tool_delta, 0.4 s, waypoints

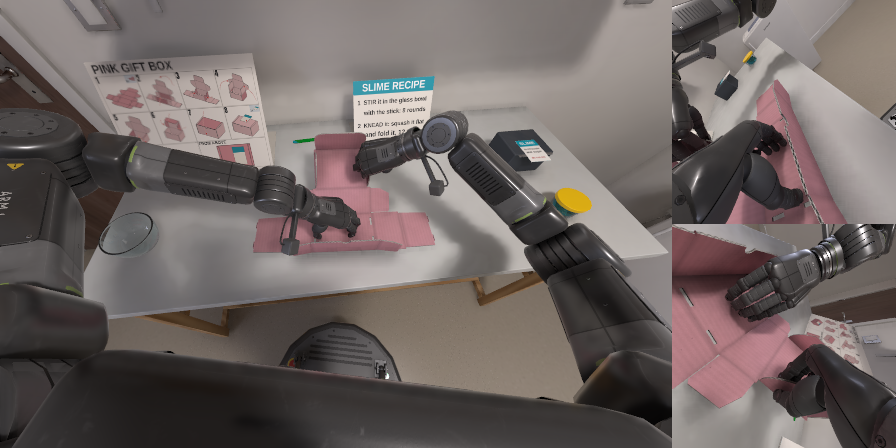R 82 442 439, -11 85 52, -98 0 -21, 0, tips 16 38 124, 22 52 126, 4 51 124, -12 48 122, -28 49 110. L -7 507 285, 0 99 11, -99 1 -12, 66, tips 14 -6 125, 21 -88 126, 4 -87 125, -12 -88 121, -27 -90 109. Base. Head 6 54. Camera 1325, -1 85 53, 100 1 0

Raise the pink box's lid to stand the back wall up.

R500498502500501500505t499495500i500505500m500505500r500505500l500505500 L502504517499501499485t507487500i501506500m500500500r500500500l500500500 B500500500
